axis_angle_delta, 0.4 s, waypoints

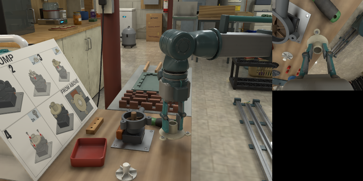R 714 392 65, 0 0 -100, -86 -50 0, 29. Base. Camera 678 1035 407, 20 -92 -35, -98 -21 0

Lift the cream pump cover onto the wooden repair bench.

position: 0.0 0.0 -2.1; rotation: -0.07 0.10 0.99 0.1; gripper: 0.0
base: 0.0 0.0 0.0
